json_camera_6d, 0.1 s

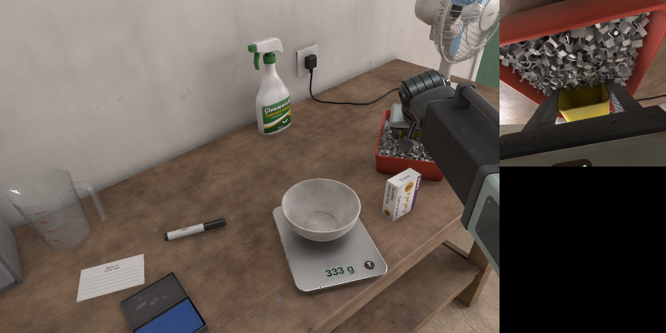R 408 -76 903, 35 24 91, -92 -11 39, 75. Camera 1462, -11 -79 -60
{"arm": {"position": [0.408, -0.076, 0.903], "rotation": [-0.187, 0.966, -0.180, -0.917, -0.105, 0.385], "gripper": 0.075}}

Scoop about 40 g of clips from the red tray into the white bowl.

{"arm": {"position": [0.406, -0.068, 0.905], "rotation": [-0.151, 0.944, -0.293, -0.856, 0.023, 0.516], "gripper": 0.055}}
